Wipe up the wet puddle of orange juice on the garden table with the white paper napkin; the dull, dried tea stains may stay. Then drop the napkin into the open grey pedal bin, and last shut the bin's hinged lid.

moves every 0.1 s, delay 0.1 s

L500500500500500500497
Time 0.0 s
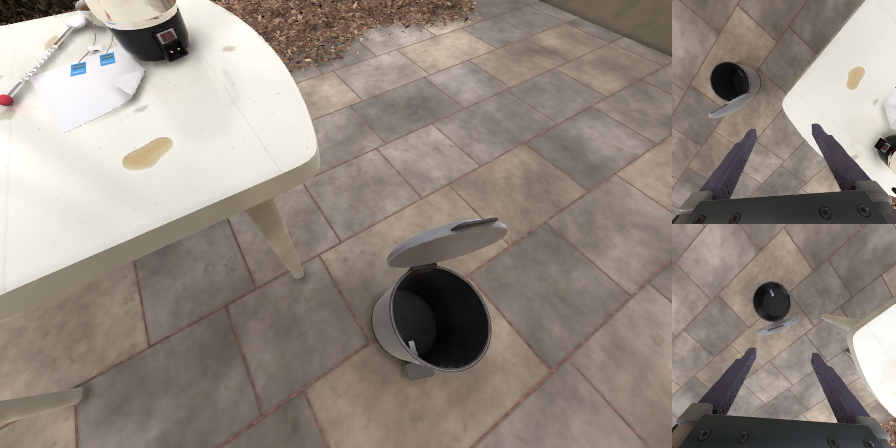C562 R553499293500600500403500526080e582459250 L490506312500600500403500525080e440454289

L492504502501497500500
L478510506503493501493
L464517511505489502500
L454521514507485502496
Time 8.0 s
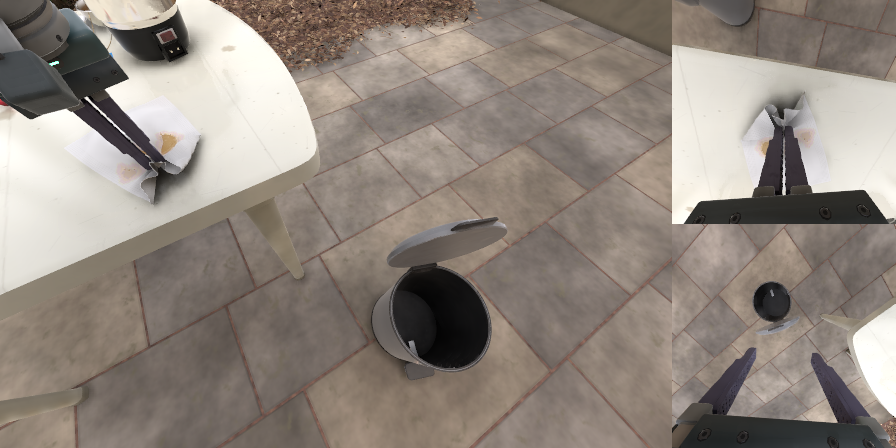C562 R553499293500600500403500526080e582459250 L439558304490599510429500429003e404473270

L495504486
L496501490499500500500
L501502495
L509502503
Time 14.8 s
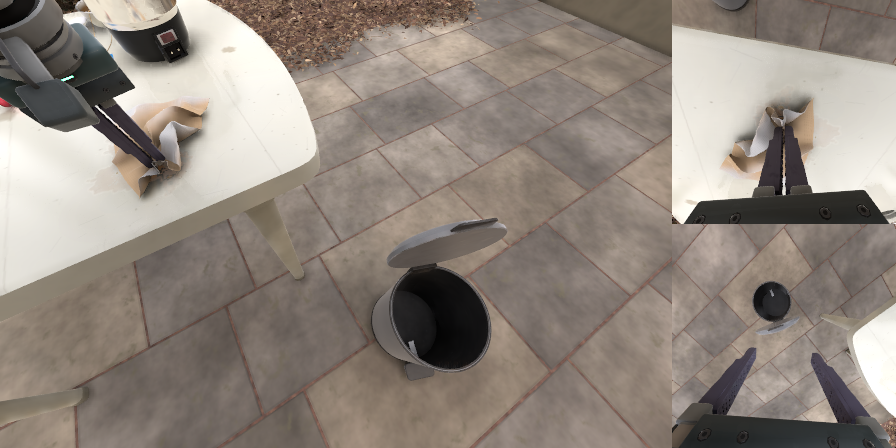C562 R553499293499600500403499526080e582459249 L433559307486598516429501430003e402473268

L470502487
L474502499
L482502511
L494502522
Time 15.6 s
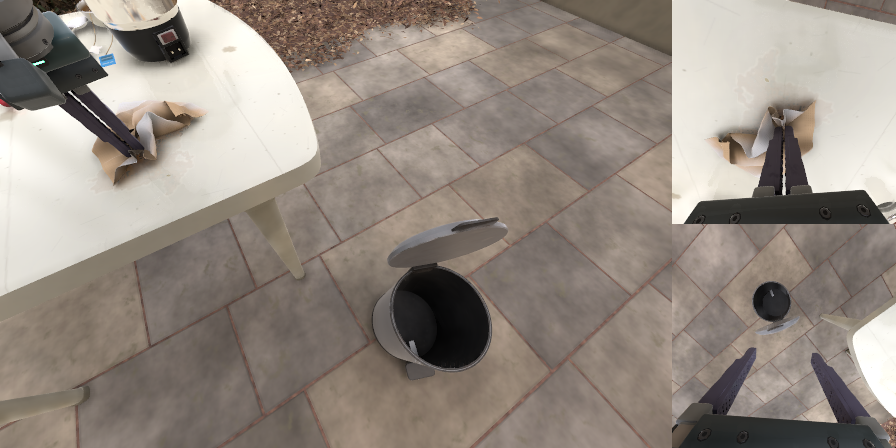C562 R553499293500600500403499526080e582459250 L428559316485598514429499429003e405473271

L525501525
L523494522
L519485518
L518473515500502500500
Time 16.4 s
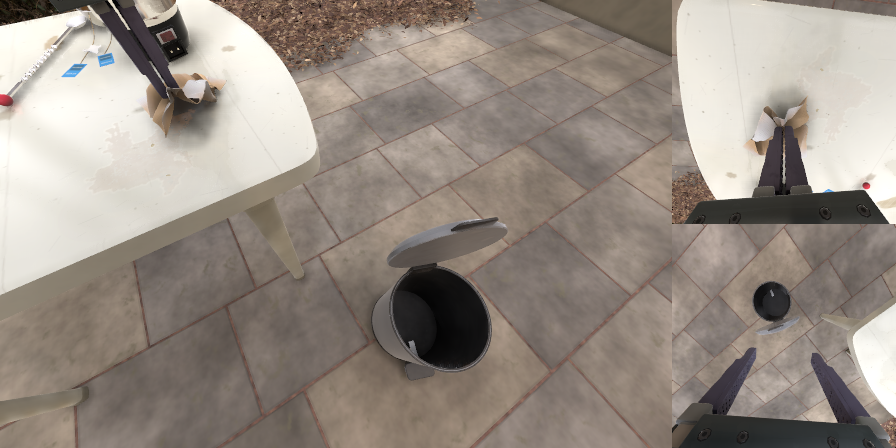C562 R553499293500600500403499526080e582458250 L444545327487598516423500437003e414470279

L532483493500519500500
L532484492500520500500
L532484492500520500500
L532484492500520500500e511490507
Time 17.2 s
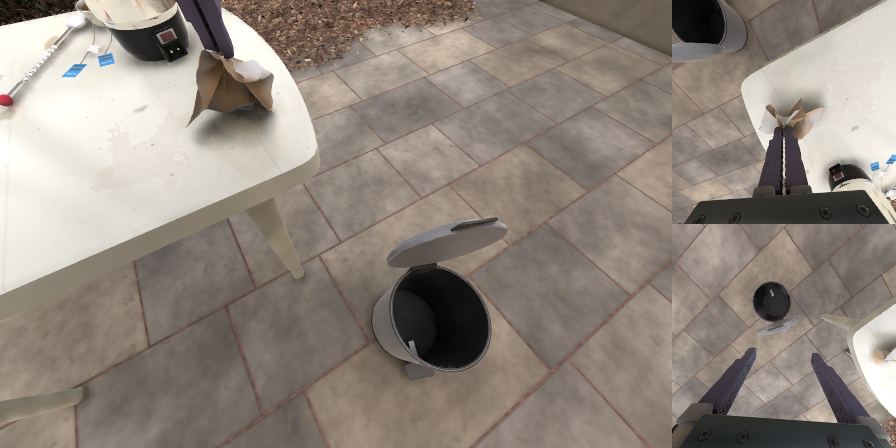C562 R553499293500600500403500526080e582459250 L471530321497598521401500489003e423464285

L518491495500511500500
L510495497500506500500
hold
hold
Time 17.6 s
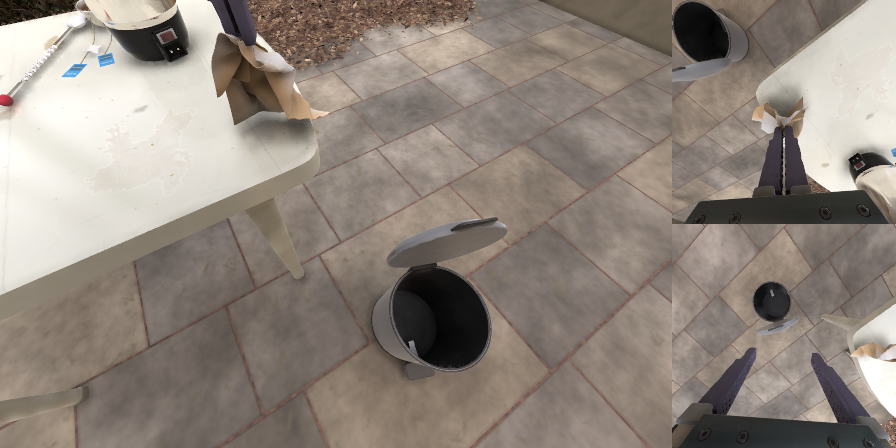C562 R553499293500600500403500526080e582459250 L476528320500598521400500499003e425463286

hold
hold
hold
L500500500500501500500
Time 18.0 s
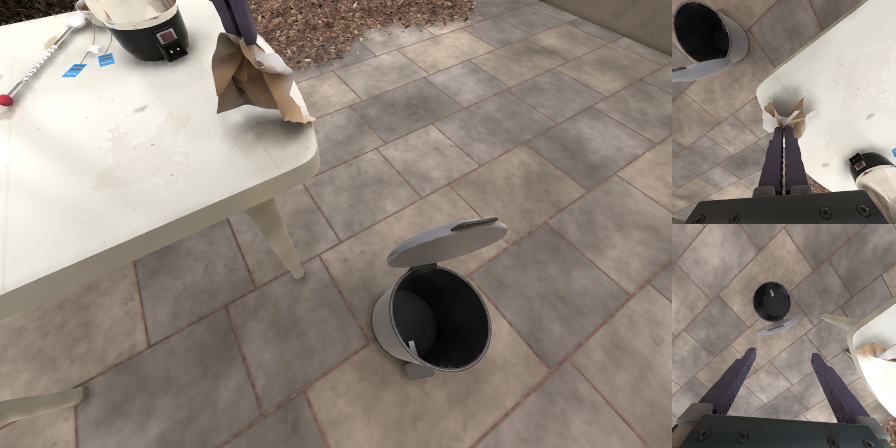C562 R553499293500600500403499526080e582459250 L476528320500598521400500499003e425463286

hold
hold
hold
hold
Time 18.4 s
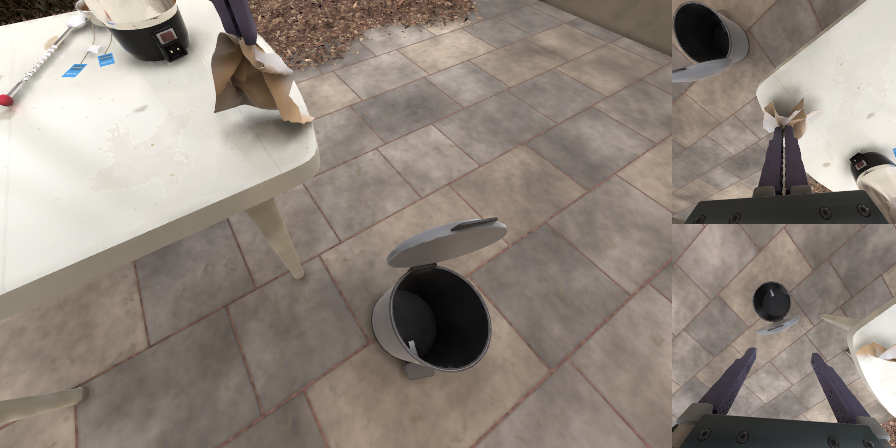C562 R553499293500600500403499526080e582459250 L476528320500598521400500500003e425463286

hold
hold
hold
hold
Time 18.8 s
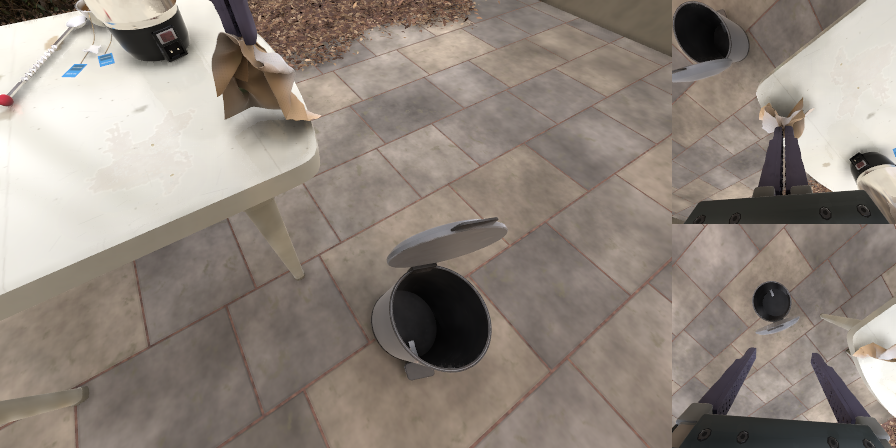C562 R553499293500600500403499526080e582459250 L476528320500598521400500500003e425463286

hold
hold
hold
hold
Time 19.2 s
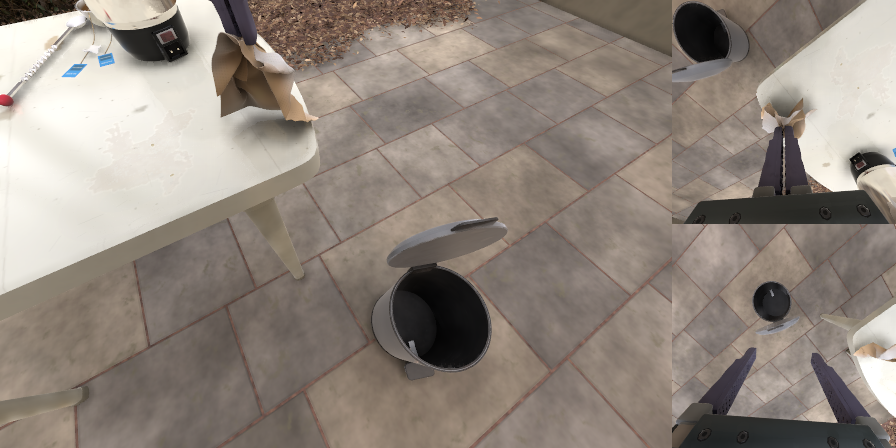C562 R553499293500600500403499526080e582459250 L476528320500598521400500500003e425463286

hold
hold
hold
hold
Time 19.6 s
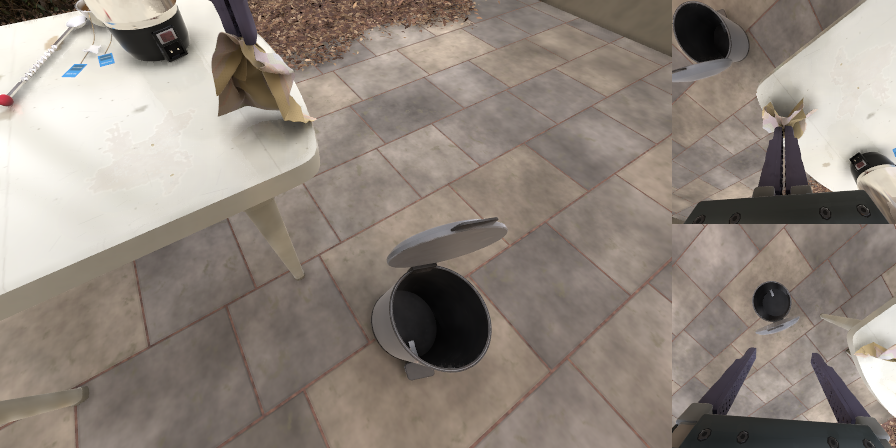C562 R553499293500600500403499526080e582459250 L476528320500598521400500500003e425463286

hold
Le500512499
Le500521498
Le501525497
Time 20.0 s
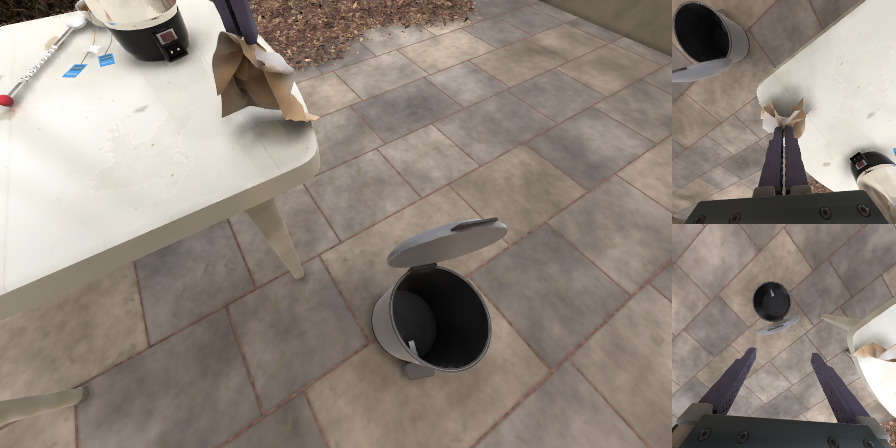C562 R553499293500600500403499526080e582459250 L476528320500598521400500500003e425464285

L500500501e503524497
Le503523496
Le505523496
Le506523495
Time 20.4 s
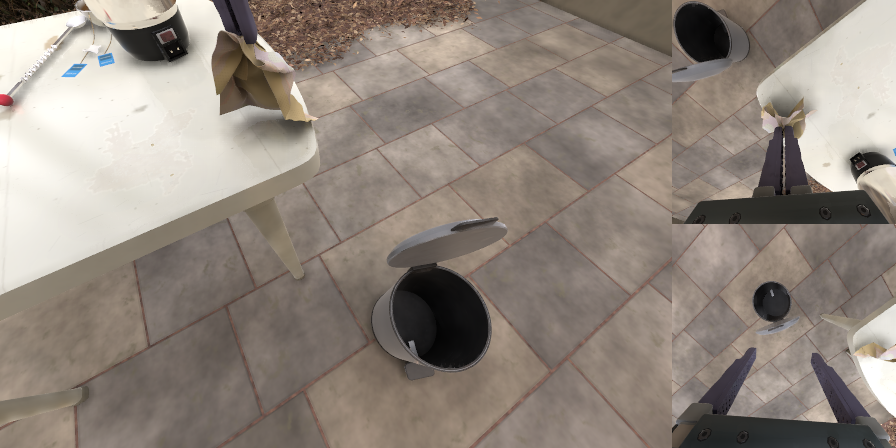C562 R553499293500600500403499526080e582459250 L476528320500598521400500500003e426476284

L500500500e508522495
Le509522494
L500500501e511523493
L504501498501502500500e510518494
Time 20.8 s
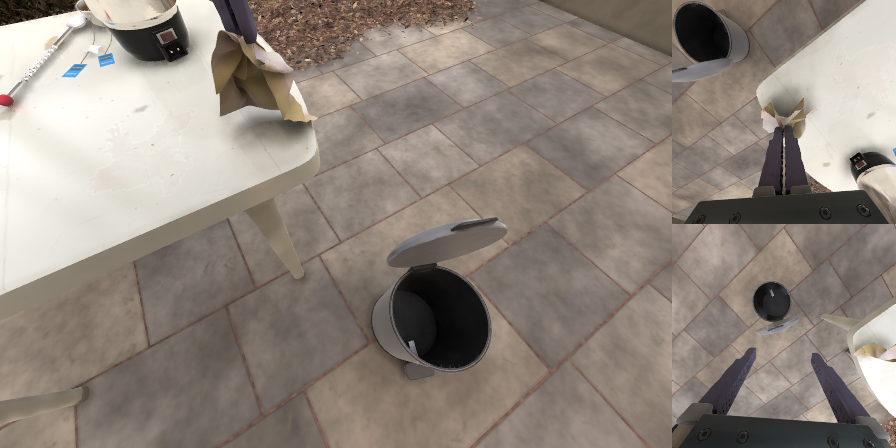C562 R553499293500600500403500526080e582459250 L476528320500598520400500500003e430486281

L512502494503506499500e504509497
L521503489505511497500e500503499
L529505485505516496500e501504498
L533506483505518495500
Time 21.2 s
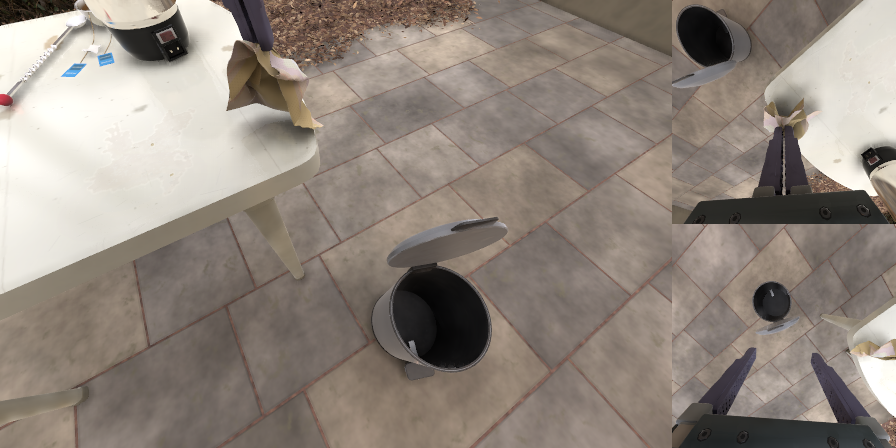C562 R553499293499600500403499526080e582458250 L484529316506597525401503513003e431488280

L535507483506519495500
L534506483506518495500
L534506482506518495500
L534506481506519495500
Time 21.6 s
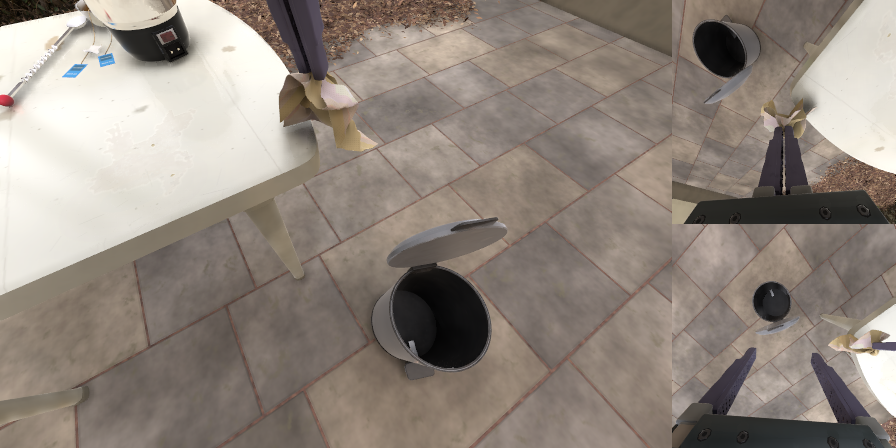C562 R553499293500600500403500526080e582459250 L496531310518594530407507535002e433491279

L535507481506519496500
L537509480506519496500
L539512478506518495500
L541515476506518495500
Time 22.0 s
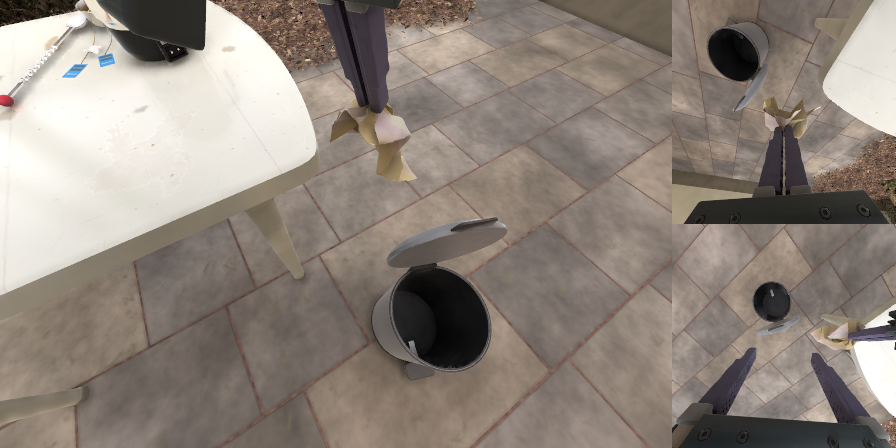C562 R553499293500600500403500526080e582459250 L513535301533589531422508562002e439496277

L543518475506518495500
L545522473506518495500
L545525472505516495500
L544528472505514496500
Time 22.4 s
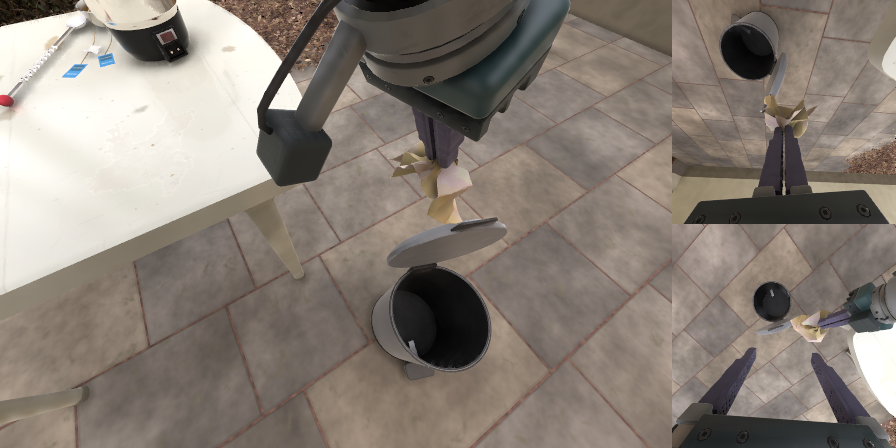C562 R553499293500600500403500526080e582459250 L531544290546584529439506579002e448502273

L543531472504513497500
L542532472504512497500
L543532472504512497500
L542531473504512497500
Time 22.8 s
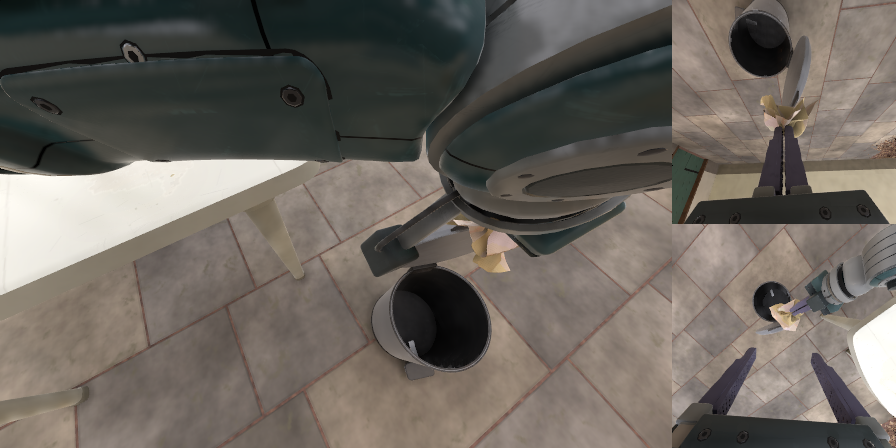C562 R553499293500600500403500526080e582459250 L548557279554580525454503589002e460506265

L540531474504511497500
L536529476503510497500
L529522481502508498500
L519515488501505499500
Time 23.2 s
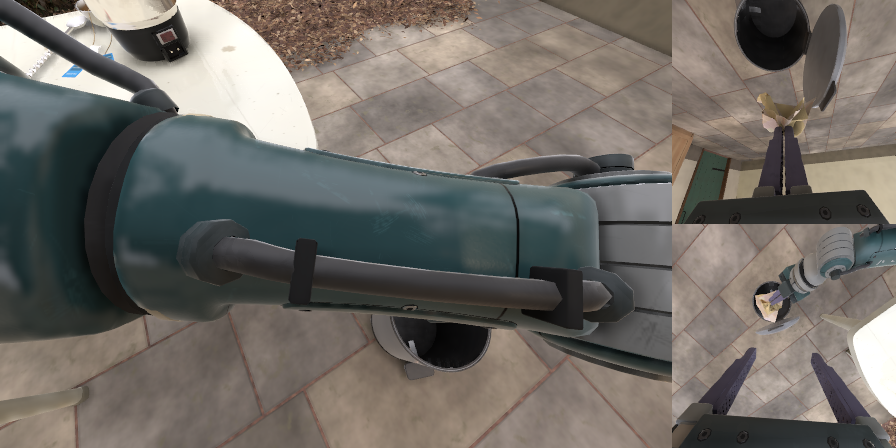C562 R553499293500600500403500526080e582459250 L563568269560577520467500595002e473506257

L509508495501502499500
hold
L499500500500500500500
hold
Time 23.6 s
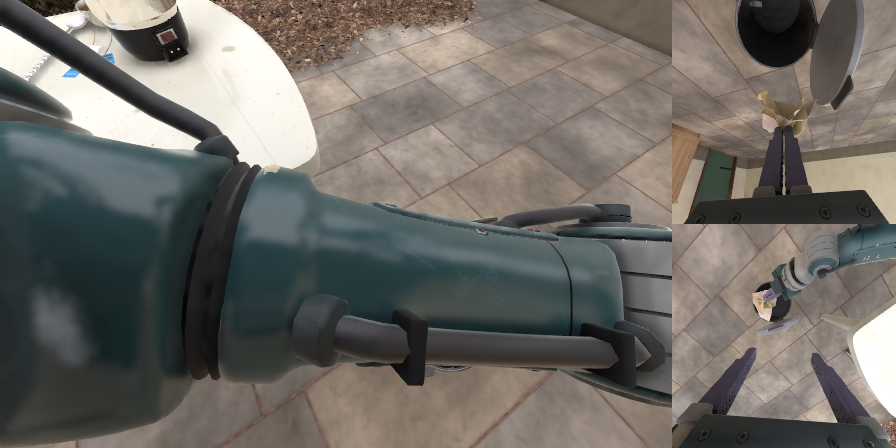C562 R553499293500600500403500526080e582459250 L565570268561576520469500595002e476506254

L500500501
hold
hold
hold
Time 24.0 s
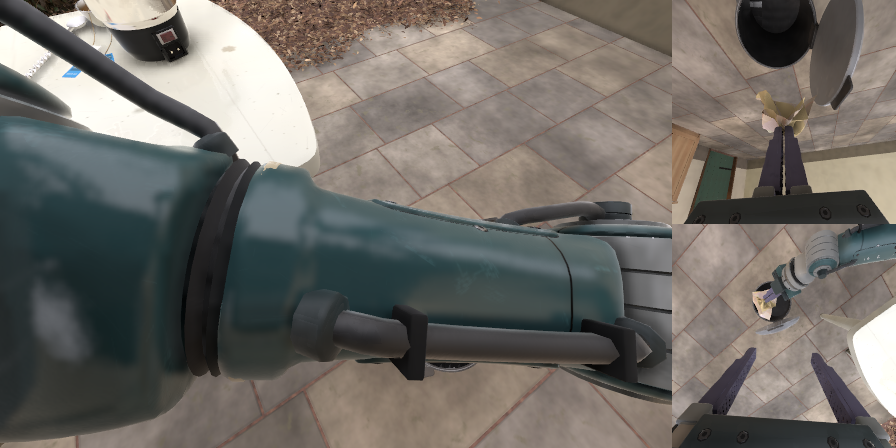C562 R553499293500600500403499526080e582459250 L565570268561577520469500595002e476506254

hold
R500501500 L500501500
R500505500e500505500 L500505500e499506500
R500511500e500512500 L500511500e499513500
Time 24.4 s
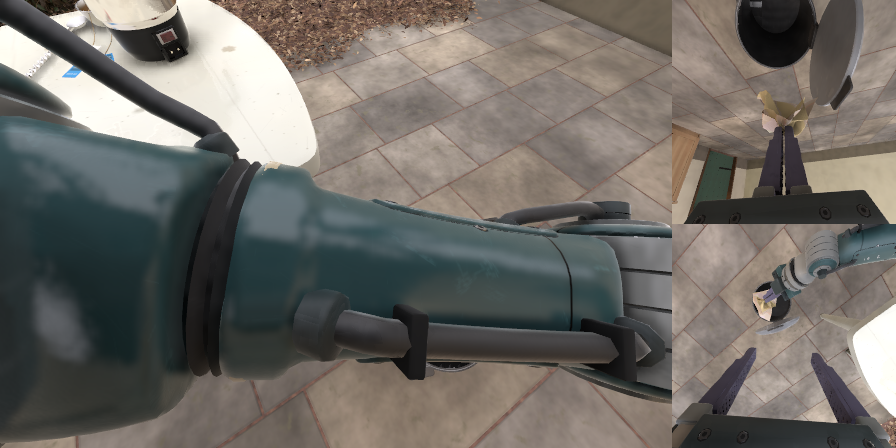C562 R553500293500600500403500526080e582459249 L565570268561577520469500595002e476506254

R500518500e500518500 L500518500e499519500
R500522500e500522500 L500523500e500521499
R500527500e501525499 L500528500e502522498
R500527500e501525499 L500527499e501523498
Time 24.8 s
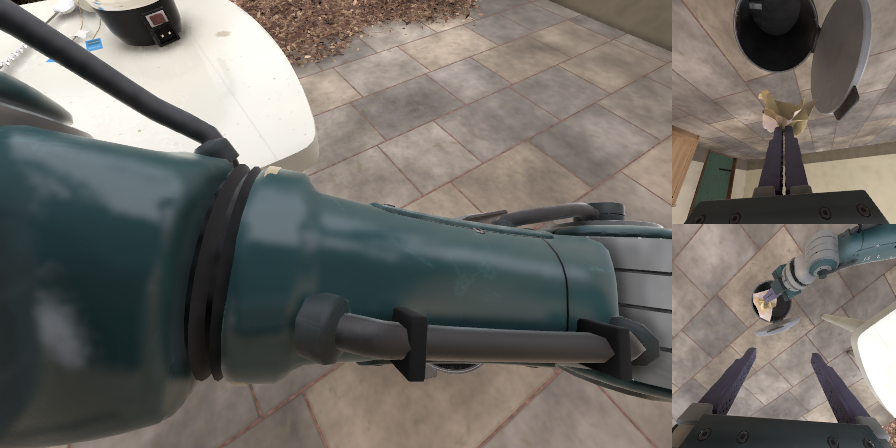C562 R553500293500600500403499526080e582459249 L565571268561577520469500595002e476506254

R500525500e500524500 L500524500e500523499
R500522500e500522500 L500521500e500522500
R500522500e500522500 L500521500e500521500
R500521500e500521500 L500521500e500521501
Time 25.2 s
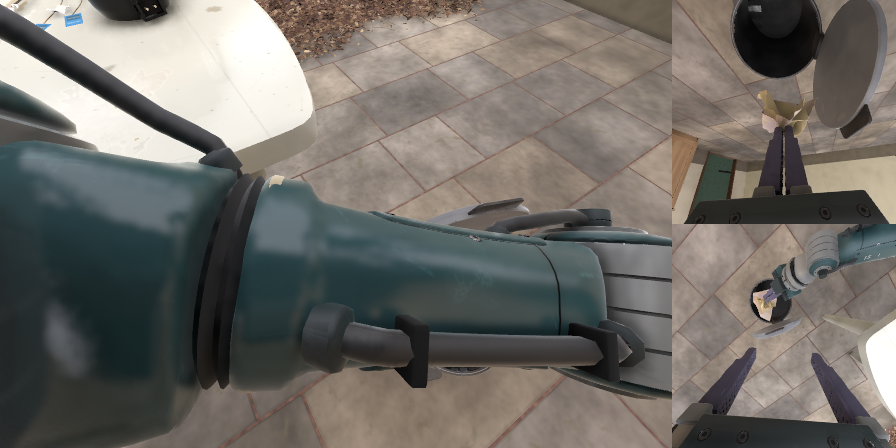C562 R553501293500600500403500526080e582460249 L565571268561577520469500595002e476506253

R500521500e500522500 L500521500e500522501
R500521500e500522500 L500521500e500522501
R500521500e500521500 L500521500e500522500
R500521500e500521500 L500521500e500522500
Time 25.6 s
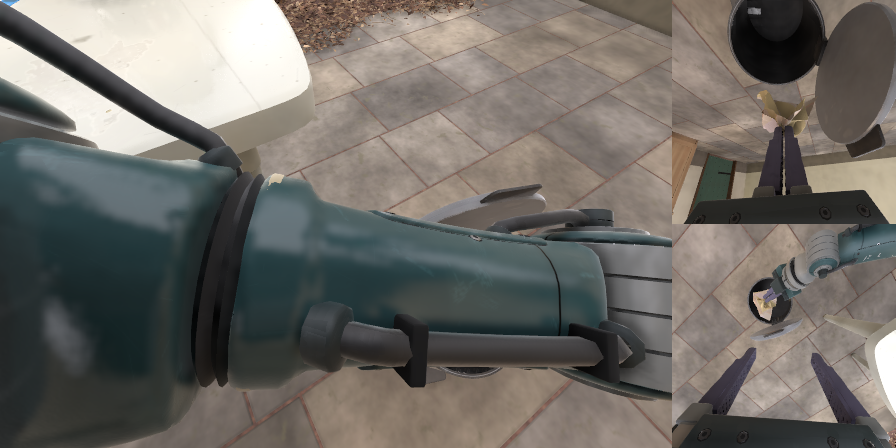C562 R553501293500600500403499526080e582460249 L565571268561577520469500595002e476506254

R500522500e500522500 L500522500e500522500
R500522500e500522500 L500522500e500521500
R500522500e500522500 L500522500e500521500
R500521500e500521500 L500521500e500521500
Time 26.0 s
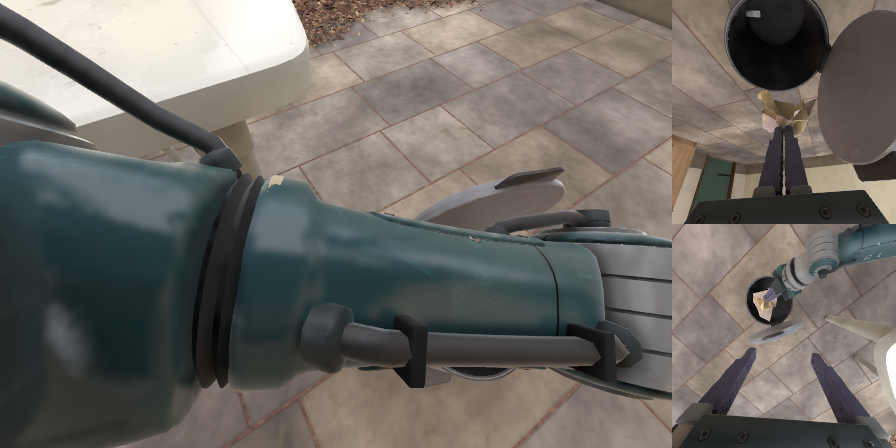C562 R553501293500600500403499526080e582460249 L565572268561577520469500595002e476506254

R500518500e500519500 L500518500e499521502
R500513500e499516501 L500513500e498520504
Le498511503
hold
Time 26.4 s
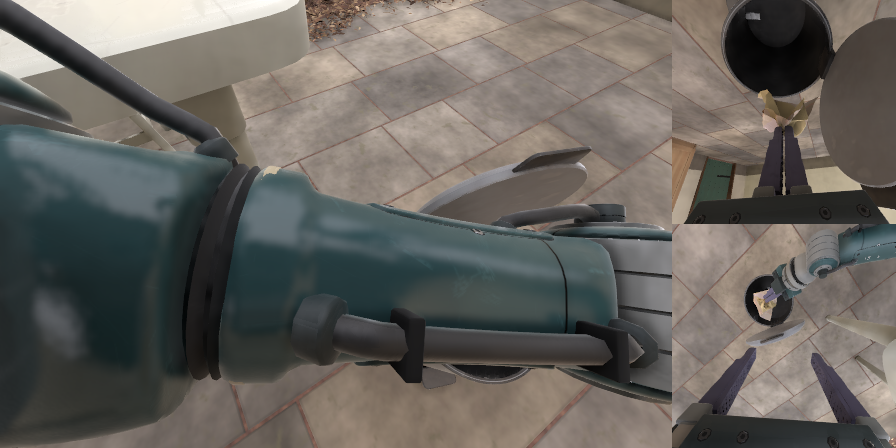C562 R553499293500600500403500526080e582458250 L565569268561577520469500595002e476506255

hold
hold
hold
hold
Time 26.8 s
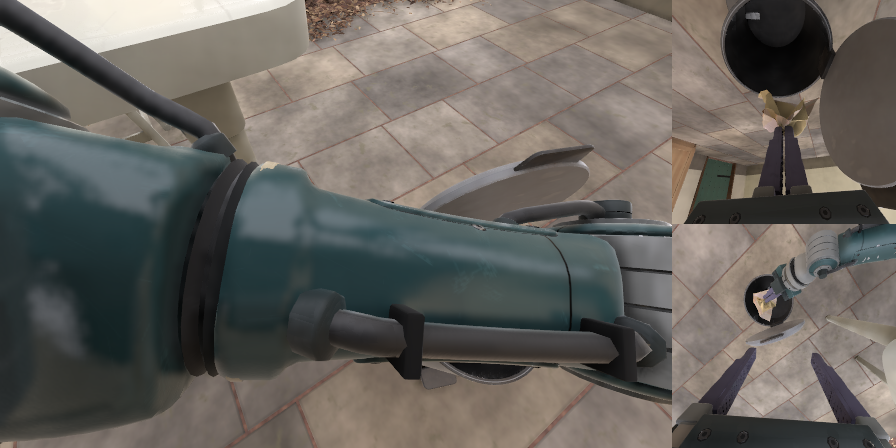C562 R553499293500600500403500526080e582459250 L565570268561577520469500595002e476506254

hold
hold
hold
L500500500500500500540
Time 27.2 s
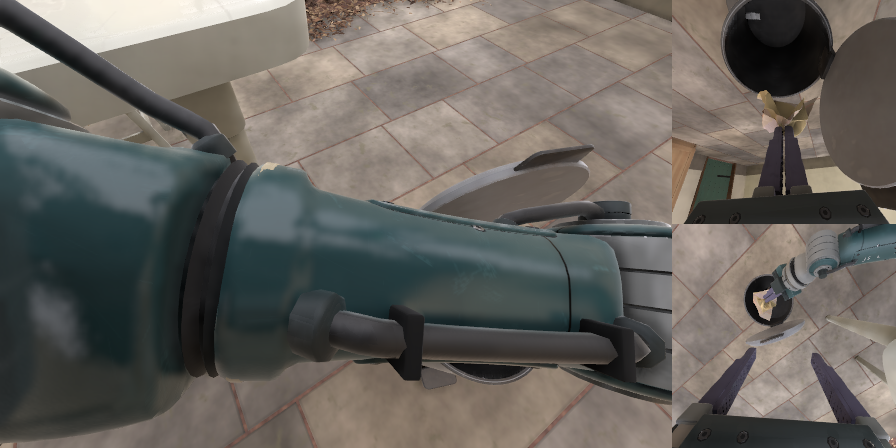C562 R553499293500600500403499526080e582459250 L565570268561577520469500595002e476506254

L500500500500500500540
L500500500500500500540
L500501500500500500540
L500501500500501500540
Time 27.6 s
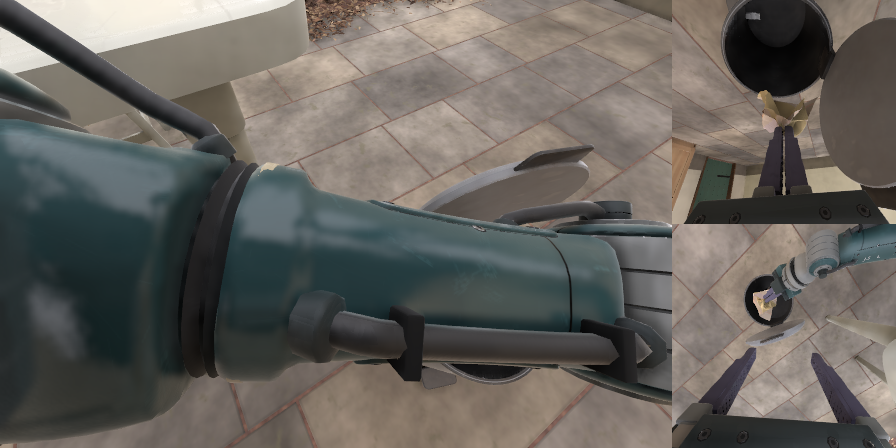C562 R553499293500600500403499526080e582459250 L565570268561577520469500595002e476506254

L500500500500501500540
L500500500500500500540
L500500500500500500540
L500500500500500500540
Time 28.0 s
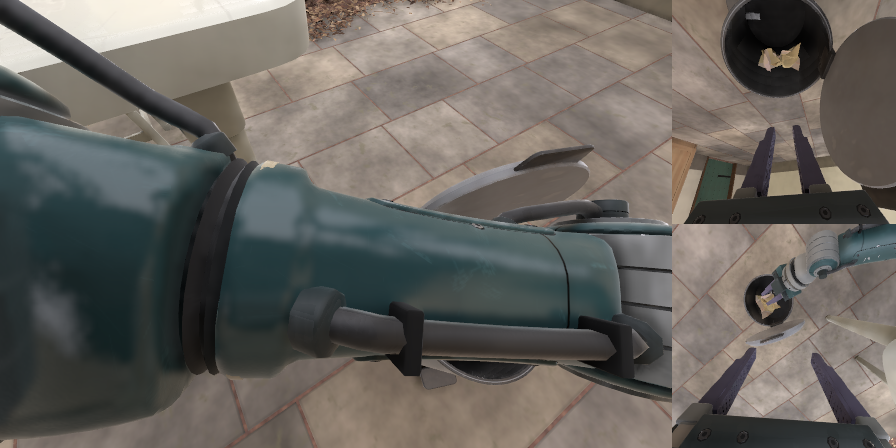C562 R553499293500600500403499526080e582459250 L565570268561577520469500595034e476506254

L500500500500500500540
L500500500500500500537
hold
hold
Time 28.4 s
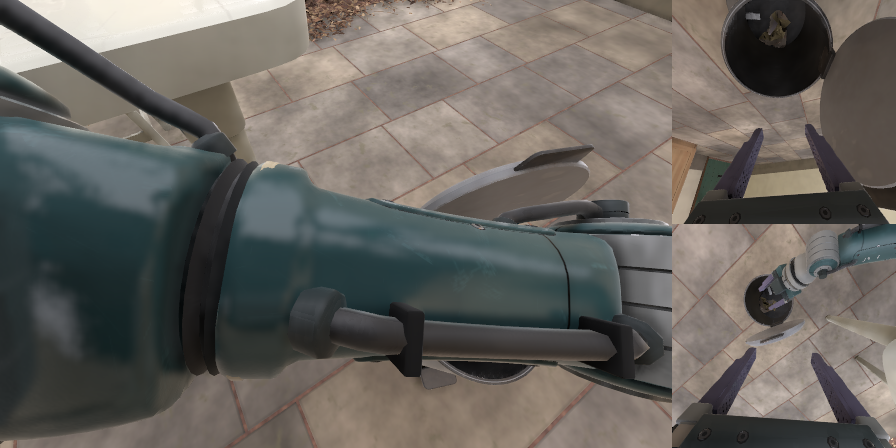C562 R553499293500600500403499526080e582459250 L565570268561577520470500595070e476506255

hold
hold
hold
hold
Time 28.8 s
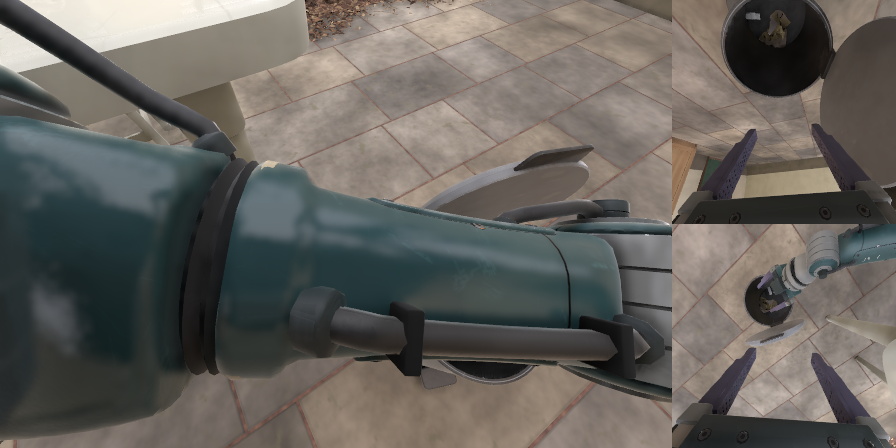C562 R553499293500600500403499526080e582459250 L565570268561577520470500595080e476506255

hold
R504514504503496500486 L487502493498499505500
R508529509505492500464e510508492 L473503486497499510500
R511544512507489499500 L460504479495499515500
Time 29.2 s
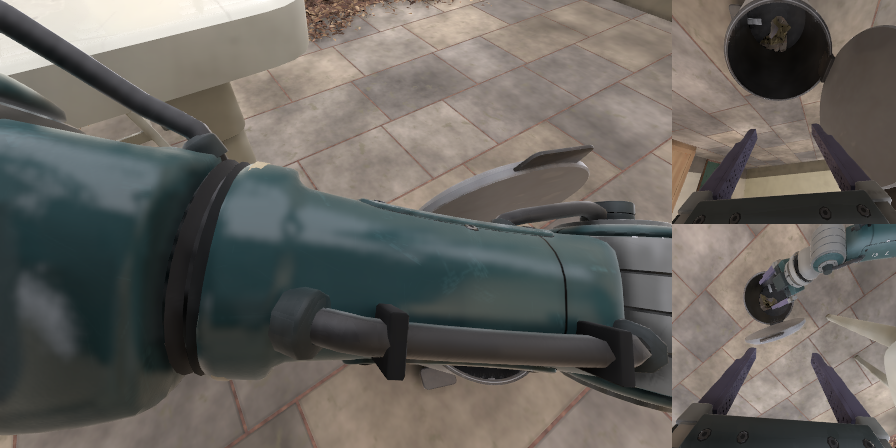C562 R554505295499600504402499521080e584461248 L560570265556581518469500595080e473507255

R513549515509487499460 L454505477494498518500
R515554517511485499460 L451505475493498519500
R515554517511485499460 L452504475494498518500
R513553516510486499460 L460503479495499515500
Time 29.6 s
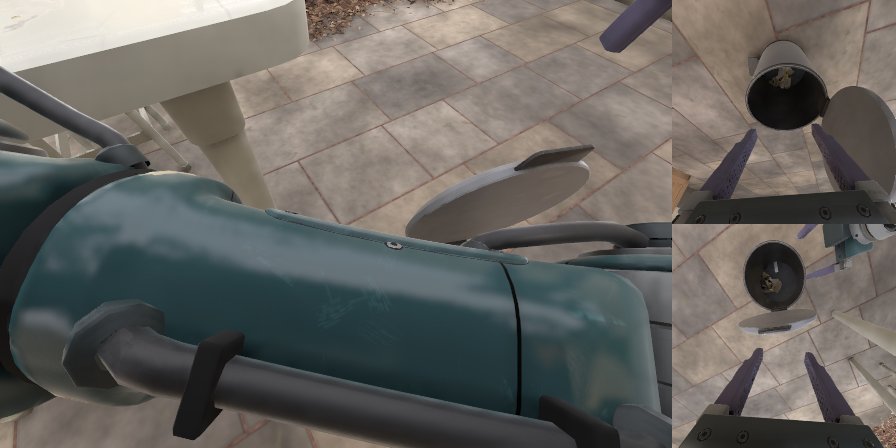C562 R559523300499599515400499504056e587467244 L544571257537592513467500594080e468509257

R512552515509488499460 L469503485496499512500
R508545511507492500460 L483502492497500507500
R505538507504496500467
R501531504
